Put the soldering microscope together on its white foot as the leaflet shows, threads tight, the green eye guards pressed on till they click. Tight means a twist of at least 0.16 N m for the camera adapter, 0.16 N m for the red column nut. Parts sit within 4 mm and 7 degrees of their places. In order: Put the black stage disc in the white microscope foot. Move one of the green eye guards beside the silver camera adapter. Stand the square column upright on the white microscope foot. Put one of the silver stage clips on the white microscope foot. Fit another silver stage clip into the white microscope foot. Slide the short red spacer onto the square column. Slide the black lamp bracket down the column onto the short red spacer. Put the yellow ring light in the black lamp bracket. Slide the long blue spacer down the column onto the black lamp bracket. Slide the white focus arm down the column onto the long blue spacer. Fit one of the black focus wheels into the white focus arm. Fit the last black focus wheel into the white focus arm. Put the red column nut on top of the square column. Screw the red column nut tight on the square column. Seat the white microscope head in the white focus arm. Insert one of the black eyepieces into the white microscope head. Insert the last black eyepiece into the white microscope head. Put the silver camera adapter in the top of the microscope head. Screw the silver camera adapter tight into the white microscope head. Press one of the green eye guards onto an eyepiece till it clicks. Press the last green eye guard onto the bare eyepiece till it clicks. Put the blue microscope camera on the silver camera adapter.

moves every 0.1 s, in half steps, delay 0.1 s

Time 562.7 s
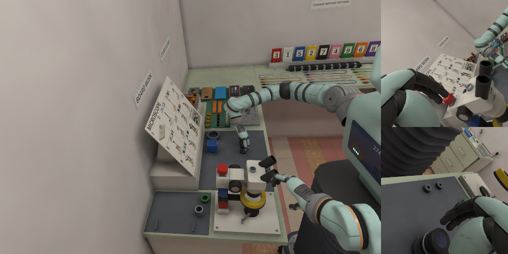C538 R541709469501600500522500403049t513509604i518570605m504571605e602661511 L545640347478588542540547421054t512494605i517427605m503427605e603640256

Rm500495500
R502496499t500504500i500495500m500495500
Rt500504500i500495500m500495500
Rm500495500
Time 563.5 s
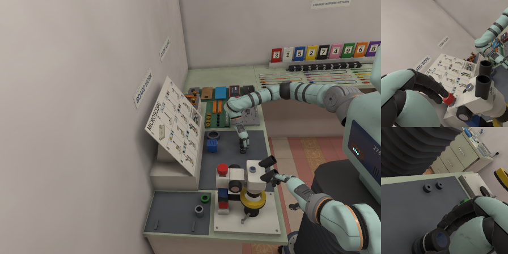C538 R541709469500600500522500403029t513518604i518559605m504559605e602661511 L545640347478588542540547421054t512494605i517427605m503427605e603640256

Rt500499500i500498500m500495500
Rt500505499m500499499
Rt501512497i500494498m500498498
R502492499t501516496i500492498m500497498
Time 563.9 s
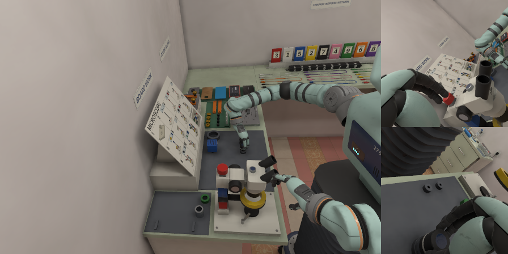C538 R541709469500600500522500403026t513518604i518558605m504557605e602661511 L545640347478588542540547421054t512494605i517427605m503427605e603640256

R502466499
R504440495t501514497i499491498m500495499
R508422482501498506500
R511412463502496511500t501515496i499490497m500494498
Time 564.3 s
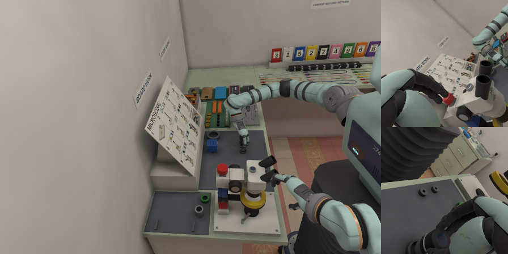C538 R541700468500600501523501403024t513521604i518557605m503558605e602655513 L545640347478588542540547421054t512494605i517427605m503427605e603640256

R515410451504494514500t501516496i500489497
R517412446505494516500
R516414444505494516500
R516414441505492516500t502516496i499489497
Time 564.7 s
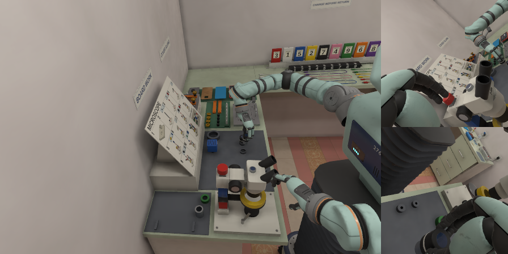C538 R544681458488599504526507404024t513521604i518557605m503557605e601645514 L545640347478588542540547421054t512494605i517427605m503427605e603640256

R516414441503492517500
R516414444503494517500
R517412443503494517500
R516412441505492516500
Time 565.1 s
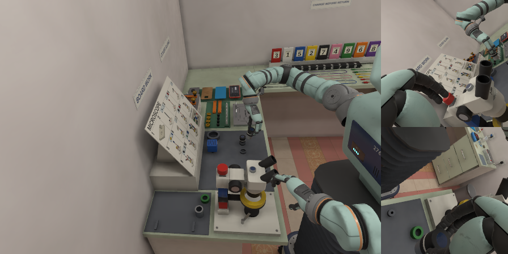C538 R546663445475597507530514406024t513521604i518557605m503557605e595637512 L545640347478588542540547421054t512494605i517427605m503427605e603640256

R516414441505492516500
R516416441504492519500
R519420438504492519500e440468459
R521428429504492519500e435466450
